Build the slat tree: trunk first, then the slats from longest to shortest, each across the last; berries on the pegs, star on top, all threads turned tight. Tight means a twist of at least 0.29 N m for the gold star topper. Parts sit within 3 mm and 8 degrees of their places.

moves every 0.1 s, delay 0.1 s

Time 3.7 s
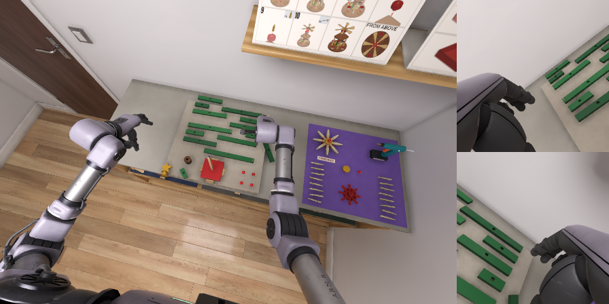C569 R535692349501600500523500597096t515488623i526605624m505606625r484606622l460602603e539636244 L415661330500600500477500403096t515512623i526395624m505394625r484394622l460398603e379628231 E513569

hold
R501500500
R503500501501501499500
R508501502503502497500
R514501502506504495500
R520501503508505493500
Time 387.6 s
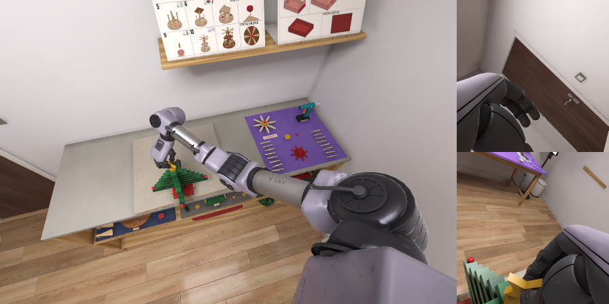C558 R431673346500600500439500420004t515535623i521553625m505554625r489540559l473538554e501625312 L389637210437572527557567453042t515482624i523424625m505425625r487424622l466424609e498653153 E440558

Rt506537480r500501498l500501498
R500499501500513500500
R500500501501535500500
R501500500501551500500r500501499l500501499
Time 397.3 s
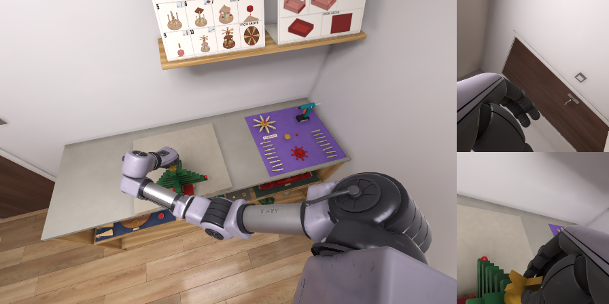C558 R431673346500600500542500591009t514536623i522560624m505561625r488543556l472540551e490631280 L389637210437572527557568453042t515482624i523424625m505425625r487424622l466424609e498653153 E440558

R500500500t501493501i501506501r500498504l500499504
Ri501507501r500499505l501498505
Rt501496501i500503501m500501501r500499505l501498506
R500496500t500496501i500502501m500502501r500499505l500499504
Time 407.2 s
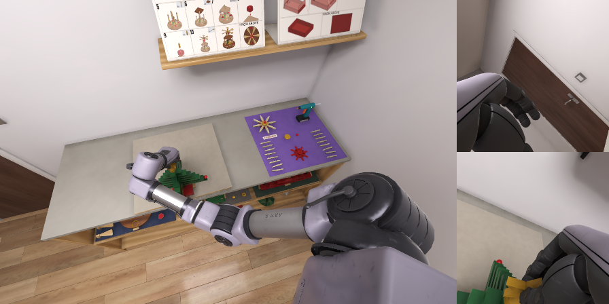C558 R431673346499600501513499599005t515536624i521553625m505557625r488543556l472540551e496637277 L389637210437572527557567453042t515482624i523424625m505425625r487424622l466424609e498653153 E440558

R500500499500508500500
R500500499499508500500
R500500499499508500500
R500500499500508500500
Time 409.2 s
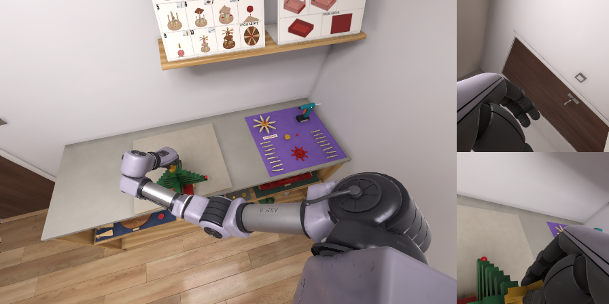C558 R430673346500600500540500592005t511535624i521550625m505560626r488543556l472540551e490631280 L389637210436572527557568453042t515482624i523424625m505425625r487424622l466424609e499653153 E440558

hold
hold
R500501499499496500500t517542477i499485493m500476486
R500501498499489500500t509520493i499493497m500488495
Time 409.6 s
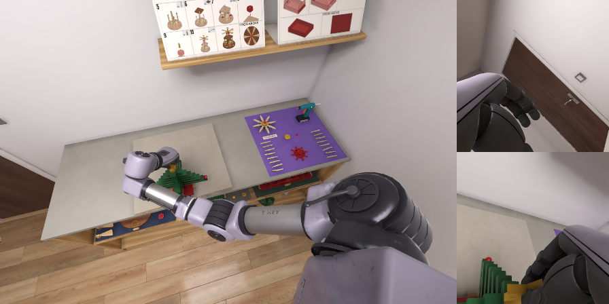C558 R431673346500600501535499594005t512535624i521551625m505559626r488543556l472540551e491632279 L389637210437572527557567453042t515482624i523424625m505425625r487424622l466424609e498653153 E440558

R500501498499479500500t500499500i500499500m500500501
R500501498499472500500i500500499m500501500
R500501499500473500500t500499500i500499499
R500500499500478500500
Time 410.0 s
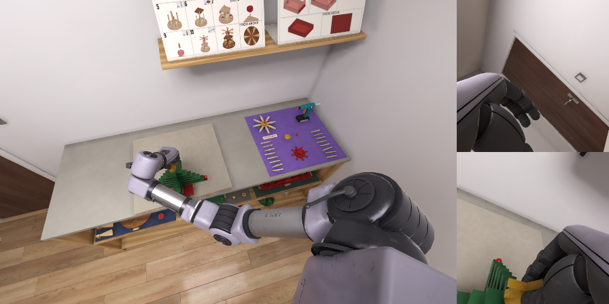C558 R431673346500600499508501600009t512533625i521554626m505559626r488543556l472540551e496637277 L389637210437572527557567453042t515482624i523424625m505425625r487424622l466424609e498653153 E440558

R500493499500487500500t500499500i500499499m500502500
R501485500t500495499i500502499m500505500
R503475503500498500500t502493499i501509499m500508499r500498505l500499504
R506469507500497500500t502493500i501514499m500509500r500497506
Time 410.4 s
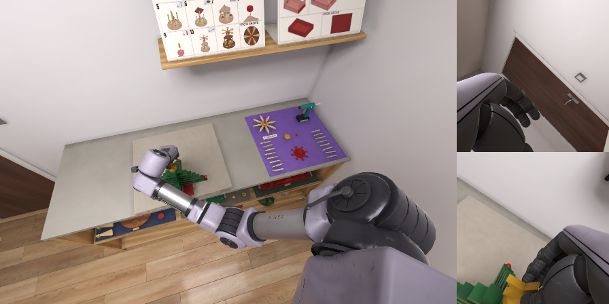C558 R431670345500600500486500599013t512532624i521556625m505562626r488543556l472540551e500640276 L389637210437572527557567453042t515482624i523424625m505425625r487424622l466424609e498653153 E440558

R516469517500493500500t502494501i501514500m500509500r500498507l500499505
R527475527500488500500i501507501m500504500r500500505l500499504
R535486534500486500500t501498500i500501501r500500504l500499504
R537495536500485500500m500498500l500499502
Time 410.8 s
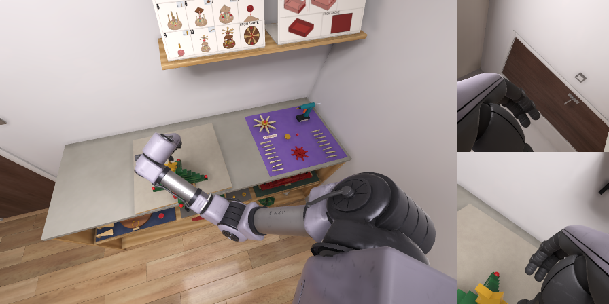C558 R437658352500600500476500597034t515523625i523572625m505572625r489540564l473539557e503641282 L389637210437572527557568453042t515482624i523424625m505425625r487424622l466424609e498653153 E440558

R539500538500485500500
R539502538500485500500
R531502530500489500500
R522503522500492500500
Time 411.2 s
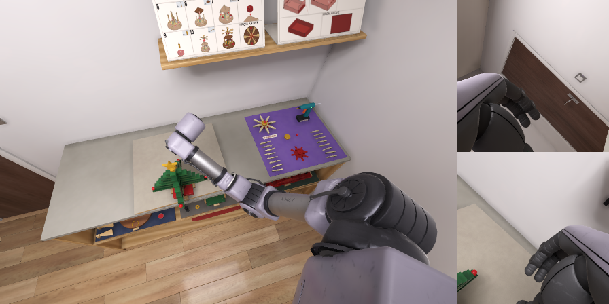C558 R453657368500600500456500590033t515523624i523570625m505571625r489540566l473538559e521644299 L389637210437572527557567453042t515482624i523424625m505425625r487424622l466424609e498653153 E440558

R510502510500496500500
R503501503
hold
hold
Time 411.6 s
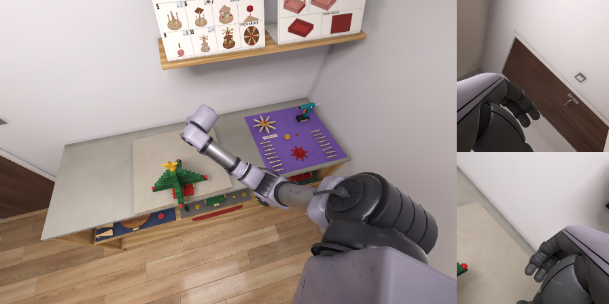C558 R459658373500600500449500586033t515523624i523570625m505570625r489540566l473538559e529644306 L389637210437572527557567453042t515482624i523424625m505425625r487424622l466424609e498653153 E440558

hold
hold
hold
R500501500
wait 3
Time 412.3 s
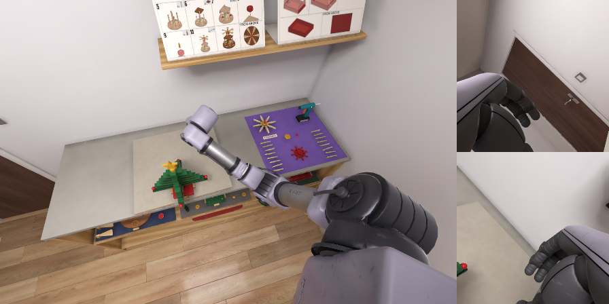C558 R459658374500600500449500586033t515523624i523570625m505570625r489540566l473538559e529644306 L389637210437572527557568453042t515482624i523424625m505425625r487424622l466424609e498653153 E440558

Rt500499500i500502500m500499500
Rt500492501i501510502m500491494
Rt500480502i502522502m500478478
Rt500471499i503528499m500475460
Rt500474497i502522497m500485462
hold
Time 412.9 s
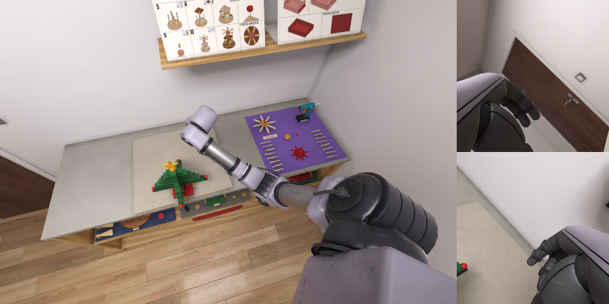C558 R459658373500600500449500586052t515503626i525593627m505547600r489540566l473538559e529644306 L389637210437572527557567453042t515482624i523424625m505425625r487424622l466424609e498653153 E440558

Rm500499491
Rm500500495
Rm500501496
Rm500501498
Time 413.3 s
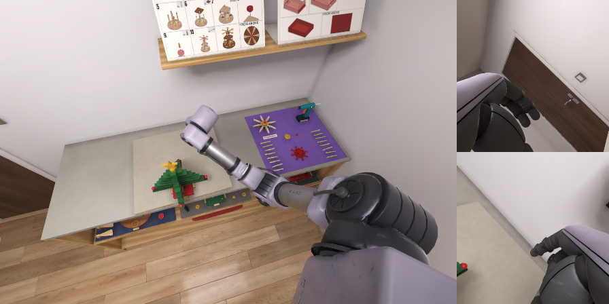C558 R459658373500600500449500586071t515488623i526604625m505543576r489540566l473538559e529644306 L389637210437572527557567453042t515482624i523424625m505425625r487424622l466424609e498653153 E440558

B505495500
B515485500
B527474500
B535465500
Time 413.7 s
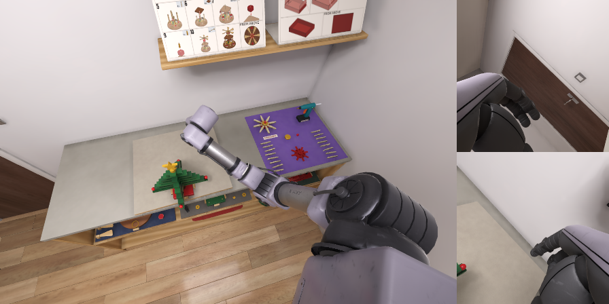C558 R463660372500600500449500586071t515488623i526604625m505544574r489540566l473538559e533645306 L394638208436572527557567453042t515482624i523424625m505425625r487424622l466424609e503655152 E440558

B540460500
B541460499
B537464499
B530471500
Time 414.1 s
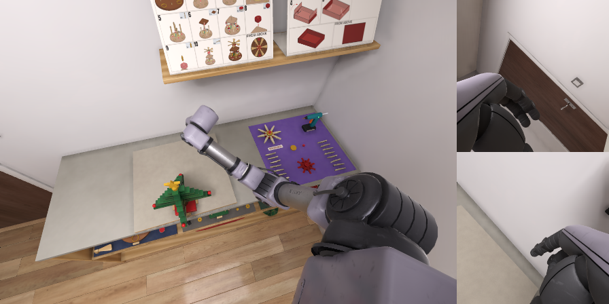C557 R464659378500600500448500586071t515488623i526604625m505544574r489540566l473538559e534644311 L395637214436572527557568454042t515482624i523424625m505425625r487424622l466424609e505653158 E440558

B518482500
B507493500
hold
hold
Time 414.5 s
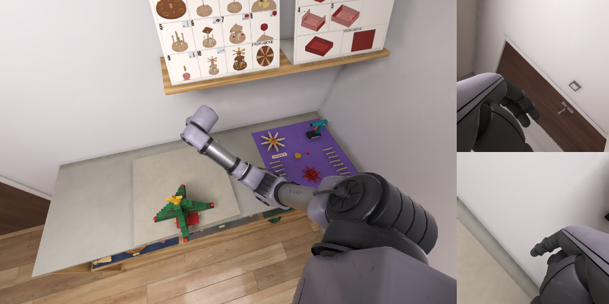C557 R463659370500600500449500586071t515488623i526604625m505544574r489540566l473538559e534645303 L393638207436572527557568453042t515482624i523424625m505425625r487424622l466424609e503654150 E440558

hold
hold
hold
hold
hold
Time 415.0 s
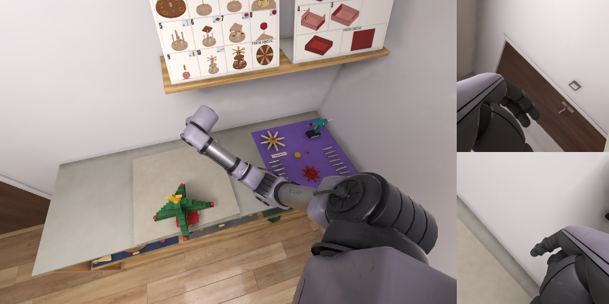C557 R463659370500600500449500586071t515488623i526604625m505544574r489540566l473538559e533645303 L393638206436572527557568453042t515482624i523424625m505425625r487424622l466424609e503654150 E440558

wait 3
R497507496500496500500t500506501i500496501
R493515491500490500500t500509502i499493501
R489524485500485500500t500511501i499491501
R487529482500482500500t500511500i499490500
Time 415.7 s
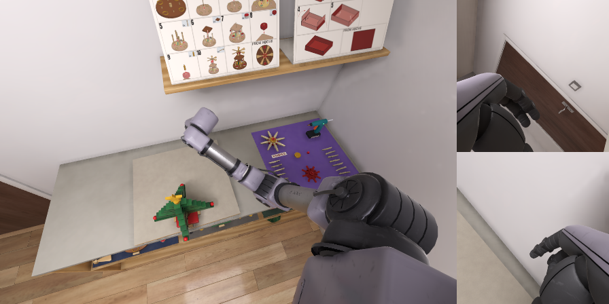C557 R462663368500600500443500582064t515493624i525600626m505544574r489540566l473538559e534646301 L393638206436572527557567453042t515482624i523424625m505425625r487424622l466424609e503654150 E440558

R485532481500481500500t500510500i499490500
R485532481500481501500t500510500i499490500
R485531481500480501500t500510500i499490500
R486532480500480500500t500511500i499490500
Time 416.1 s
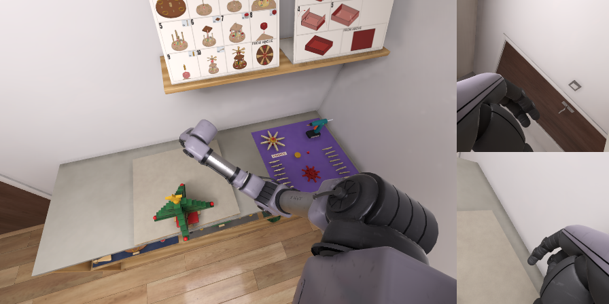C557 R456675361500600500424500564044t515507625i524587626m505544574r489540566l473538559e535648296 L393638206436572527557567453042t515482624i523424625m505425625r487424622l466424609e503654150 E440558

R485532481500480500500t500503500i500497500
R485531481500481501500t501517498i499484497m500500498r500500498l500500499
R485531481500481501500t500498500i500497500m500499500r500500501l500500501
R486532481500480500500t500499500m500500501r500500501l500500501
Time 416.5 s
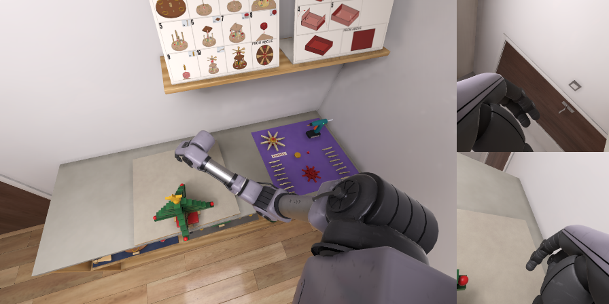C557 R449689352500600500408500539026t515518624i523575625m505544574r489540565l473538559e533649292 L393638206436572527557568453042t515482624i523424625m505425625r487424622l466424609e503654150 E440558

R485532481500480500500m500500501
R485531481500480500500i500502500
R485531481500480500500
R486530482500481501500
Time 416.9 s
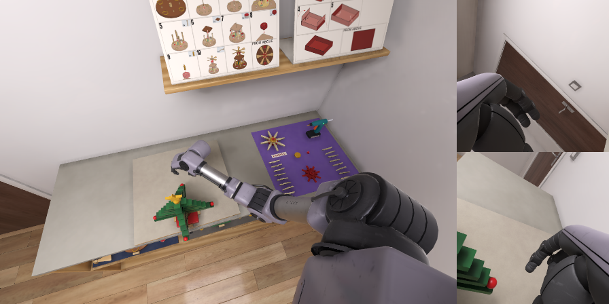C557 R443702344501600500401501511027t515517624i523575626m505543574r489540566l473538560e528648291 L393638206436572527557567453042t515482624i523424625m505425625r487424622l466424609e503654150 E440558

R488524485499485501500
R492516490500490500500
R496508495500495500500
hold
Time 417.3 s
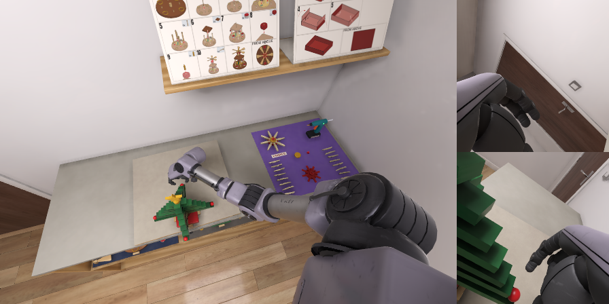C557 R438713338500600500401500489028t515517624i523576626m505543574r489540566l473538560e521645292 L393638206436572527557568453042t515482624i523424625m505425625r487424622l466424609e503654150 E440558

hold
hold
hold
hold
R500505500
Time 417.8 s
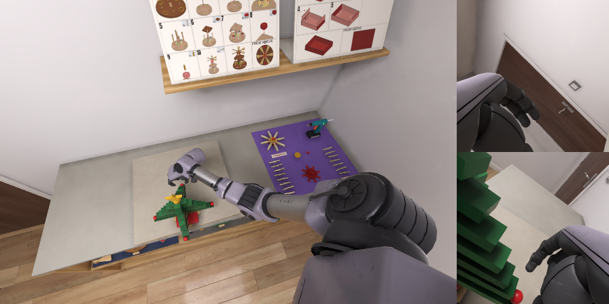C557 R438713337500600500401500488028t515517624i523576626m505543574r489540566l473538560e520645292 L393638206437572527557567453042t515482624i523424625m505425625r487424622l466424609e503654150 E440558

R501511501
R500517501500499500500
R500519501
R500517500
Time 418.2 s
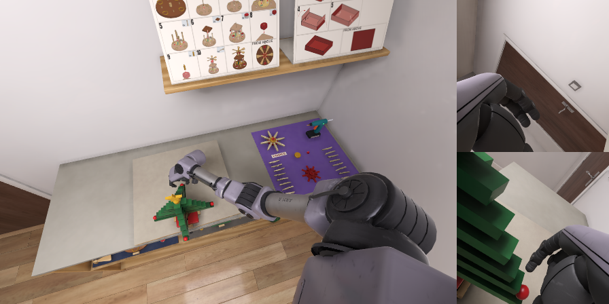C557 R438719338500600500401500487028t515517624i523576626m505543574r489540566l473538560e519644293 L393638206436572527557567453042t515482624i523424625m505425625r487424622l466424609e503654150 E440558

R501514499
R500510500
R500508500
hold
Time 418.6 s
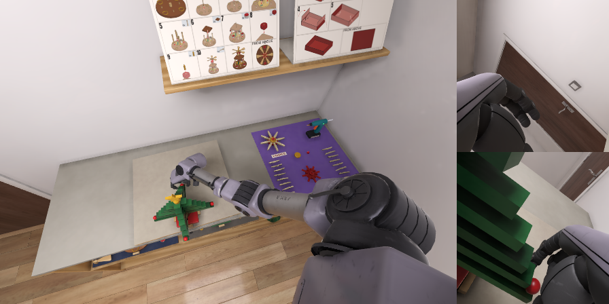C557 R438724338500600500401500487028t515517624i523576626m505543574r489540566l473538560e516642294 L393638206436572527557568453042t515482624i523424625m505425625r487424622l466424609e503654150 E440558

R500501500
hold
Rt500504500i500496500
Rt500507500i499492500
Rt500510500i499490500
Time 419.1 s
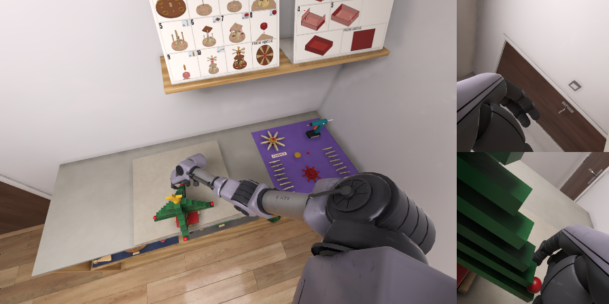C557 R438725338500600500401500487024t515519624i523573626m505543574r489540566l473538560e515642294 L393638206436572527557568453042t515482624i523424625m505425625r487424622l466424609e503654150 E440558

Rt500504500i500494500
Rt500504500i500496500
Rt500501500
Rt500506499i499493498m500500499r500500499l500500499
Rt500510497i499489496m500500497r500500497l500500497
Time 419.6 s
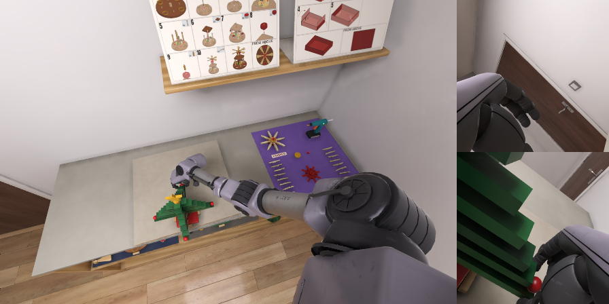C557 R438725338500600500401500487013t515526624i522564626m505543574r489540566l473538560e515642294 L393638206436572527557567453042t515482624i523424625m505425625r487424622l466424609e503654150 E440558

Rt501512497i499488496
Rm500500497r500500497l500500497
R499500500t501512497i499488496m500500497r500500497
R498500500500499500500m500500497r500500497l500500498
R498500500500498500500m500500497r500500497l500500498
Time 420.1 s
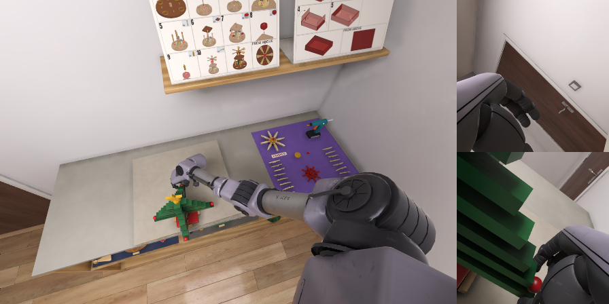C557 R438725338500600500401500487011t515527624i522563625m505543570r489540561l473538556e515642294 L393638206437572527557567453042t515482624i523424625m505425625r487424622l466424609e503654150 E440558

R498500500
R498499500500498500500m500500497r500501497l500501498
R497499499
R497500500500498500500t502513497m500500497l500501498
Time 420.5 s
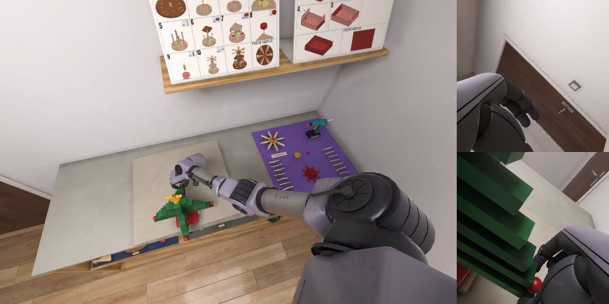C557 R438725338500600500401500484011t515527624i522562625m505543566r488541558l473538553e514641295 L393638206437572527557567453042t515482624i523424625m505425625r487424622l466424609e503654150 E440558

R497500500m500501498r500501499
R498499500500499500500
Rt501513497i499489497m500501499r500501499l500501499
R499500499
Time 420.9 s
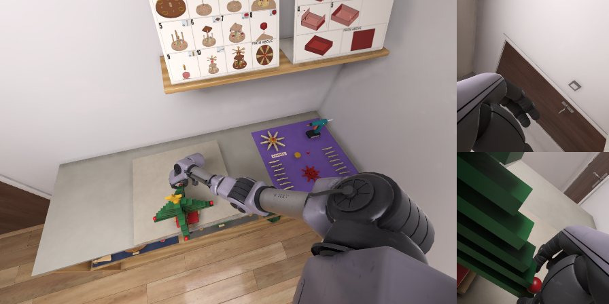C557 R437725337500600500402500483012t515527624i522562625m505545563r488542556l472539551e512639296 L394638206437572527557567453042t515482624i523424625m505425625r487424622l466424609e503654150 E440558

hold
Rt501510497i499491497r500501500
R499500500500499500500t501507498i500495498
Rt501506499i500496499m500500501r500500501l500500501
R498500500500499500500t501509499i499495499
R498500499500498500500t501513497i499491497
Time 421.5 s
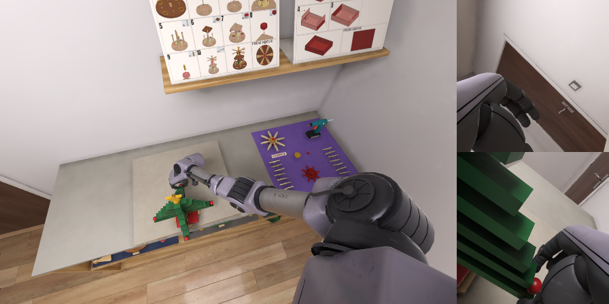C557 R437725337500600500402500482013t515525624i522562625m505545564r488543556l472540551e512639296 L393638206437572527557567453042t515482624i523424625m505425625r487424622l466424609e503654150 E440558

hold
R498500499t501510498i499494498m500500499r500500499l500500499
R497500499500499500500t501509498i500495498
R497500499500498500500t501508498
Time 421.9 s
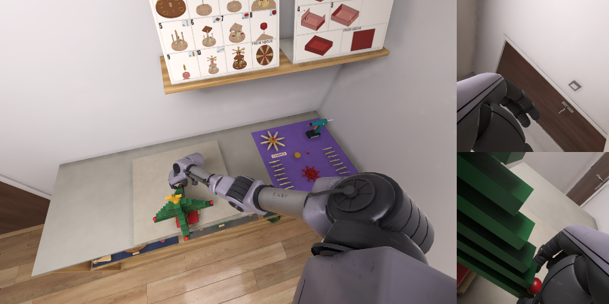C557 R436725337500600500402500480013t515526624i522562625m505545563r488542556l472540551e511638296 L394638206437572527557567453042t515482624i523424625m505425625r487424622l466424609e503654150 E440558

R497500499i500495499
R498500499500498501500t501513497i499493498
R497499499t501515496i499491497
R497499499500499500500
